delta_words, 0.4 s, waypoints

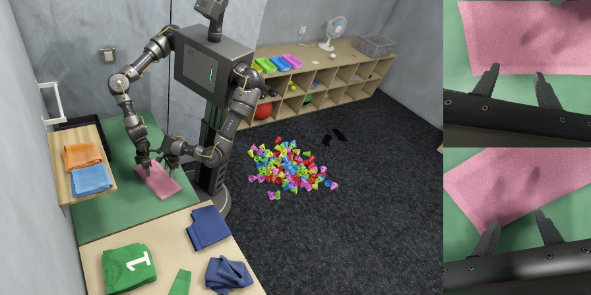R -240 1222 1024, 9 100 -2, 48 -6 -88, 59. L -117 1220 1028, -10 99 -8, -50 1 87, 56. Base. Camera 2058, 10 69 72, 99 -15 0

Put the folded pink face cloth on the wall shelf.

R right 28 down 18 near 29 tipaway 5 ccw 14 tipright 1 open 3 L left 19 down 19 away 34 ccw 12 tipleft 1 open 5 B500500500
